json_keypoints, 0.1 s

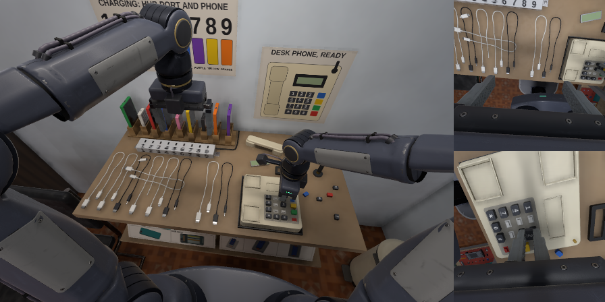R 391 -129 936, -1 0 -100, 99 -14 -1, 12. L 418 157 1167, 0 0 -100, 0 -100 0, 110. Base. Camera 50 9 1511, 66 8 -75, 12 -99 0
{"right": {"points": [391.4, -129.1, 1055.9, 374.8, -127.3, 936.0, 406.3, -131.7, 935.8]}, "left": {"points": [418.1, 156.8, 1286.8, 417.9, 91.8, 1166.8, 417.9, 221.8, 1166.9]}, "base": [0.0, 0.0, 0.000]}

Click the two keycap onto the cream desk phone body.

{"right": {"points": [397.6, -113.2, 1049.2, 387.7, -113.5, 929.2, 407.7, -113.6, 929.2]}, "left": {"points": [417.7, 156.6, 1287.0, 417.6, 91.6, 1167.0, 417.6, 221.6, 1167.0]}, "base": [0.1, 0.2, 0.000]}
